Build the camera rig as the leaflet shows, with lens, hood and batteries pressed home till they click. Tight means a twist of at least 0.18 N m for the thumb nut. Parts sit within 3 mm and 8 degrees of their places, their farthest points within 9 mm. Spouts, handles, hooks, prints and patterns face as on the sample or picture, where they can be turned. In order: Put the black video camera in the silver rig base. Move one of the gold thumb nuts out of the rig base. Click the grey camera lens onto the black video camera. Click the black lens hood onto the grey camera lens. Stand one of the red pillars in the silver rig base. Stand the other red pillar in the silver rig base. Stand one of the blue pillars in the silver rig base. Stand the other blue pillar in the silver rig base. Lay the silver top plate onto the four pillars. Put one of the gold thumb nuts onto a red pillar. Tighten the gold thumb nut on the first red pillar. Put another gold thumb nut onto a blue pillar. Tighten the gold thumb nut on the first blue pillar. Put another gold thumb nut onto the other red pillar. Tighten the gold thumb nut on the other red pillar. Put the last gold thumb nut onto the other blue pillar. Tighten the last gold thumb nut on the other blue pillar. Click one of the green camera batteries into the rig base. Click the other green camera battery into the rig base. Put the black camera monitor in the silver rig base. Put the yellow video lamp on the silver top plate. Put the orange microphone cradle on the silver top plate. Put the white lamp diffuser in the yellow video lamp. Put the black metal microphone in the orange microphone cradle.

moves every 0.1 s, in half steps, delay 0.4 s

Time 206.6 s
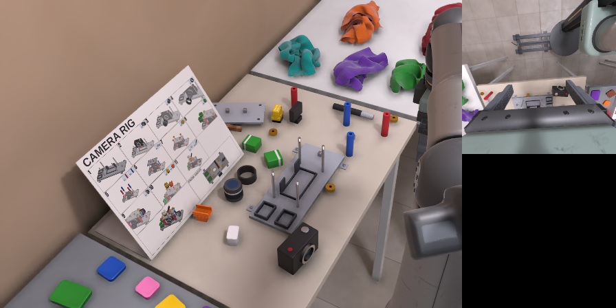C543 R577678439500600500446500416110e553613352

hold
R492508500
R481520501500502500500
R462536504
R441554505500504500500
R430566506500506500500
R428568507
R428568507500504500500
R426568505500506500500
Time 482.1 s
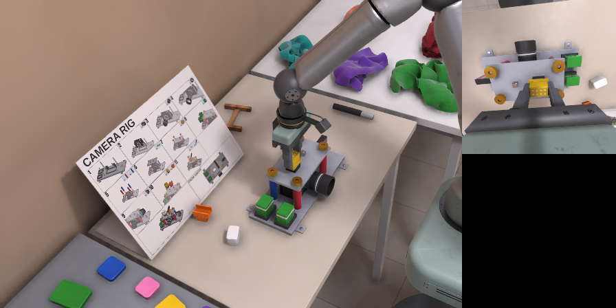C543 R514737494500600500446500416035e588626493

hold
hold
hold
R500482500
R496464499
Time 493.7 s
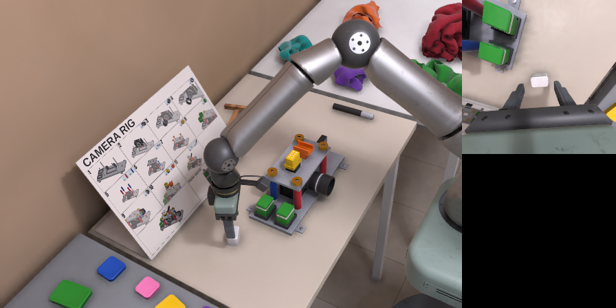C543 R474756459500600500490500401061e547654490

hold
R500510500500502500500
R500522500500504500500
R500532500
R500536500
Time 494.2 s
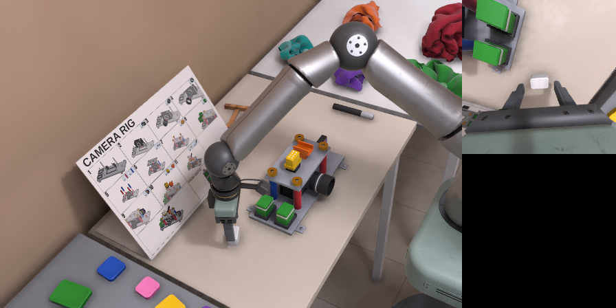C543 R474757459500600500490500401061e547654490

R500526500
R500514500
R500510500
R500508500
hold
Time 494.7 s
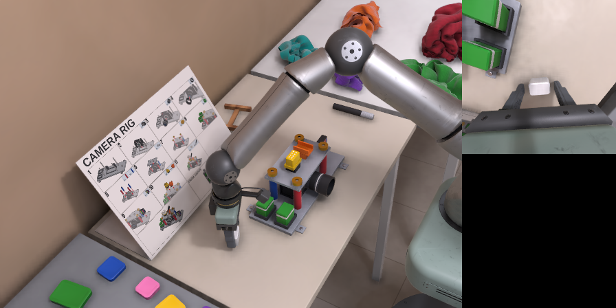C543 R474764458500600500488500401061e544657489

R500500500
R500500500500500500473
hold
hold
hold
hold
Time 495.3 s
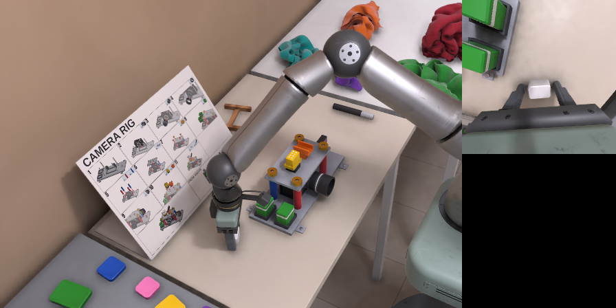C543 R474766459500600500488500401061e544658489

hold
R500482500500500500490
R501462502e515484506
R516438511e532466513
R532422519
R543412524
R546414527
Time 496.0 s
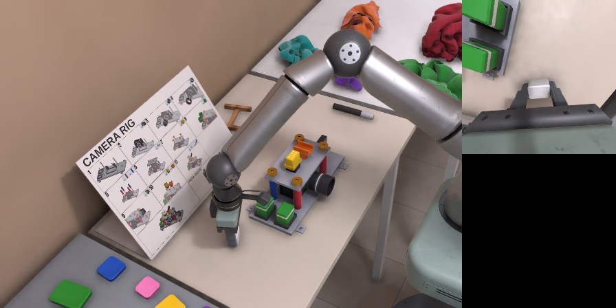C543 R474763459500600500488500401042e545656490

R546414527
R546418529501502498500e569450506
R547436542501508498500
R547456556499516498500
R548478567498526499500
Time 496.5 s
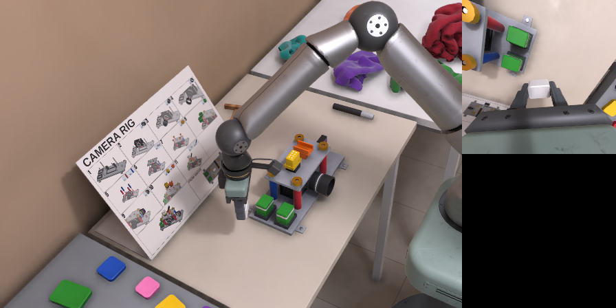C543 R484741465499600500488500401042e562640492

R553492572500532500500
R562492569500534500500
R569484560500534500500e563468488
R566484547500532500500e559470483
R555490536501526498500e545476479
